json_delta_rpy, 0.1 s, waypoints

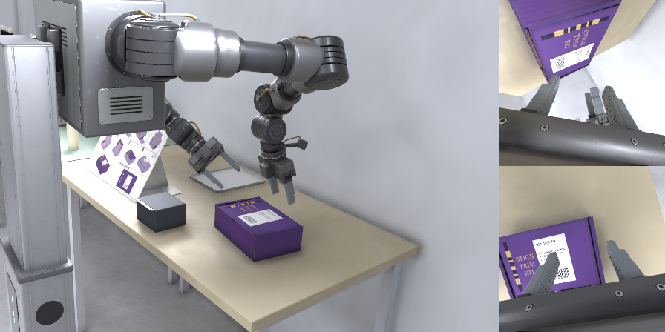R 523 -120 179, 31 -2 -95, -6 -100 0, 70. L 464 76 177, 42 -73 -54, 76 -4 64, 63. Base. Camera -340 -1161 716, 55 77 -32, 82 -56 6

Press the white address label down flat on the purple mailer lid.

{"right": {"position": {"x": -8.9, "y": -37.3, "z": 15.1}, "rotation": {"roll": -0.2, "pitch": 0.4, "yaw": -0.1}}, "left": {"position": {"x": 7.4, "y": 20.9, "z": 13.9}, "rotation": {"roll": 0.0, "pitch": -0.5, "yaw": -0.2}, "grip": 0.64}, "base": {"forward": -0.4, "left": 0.0, "turn_left": 0.0}}
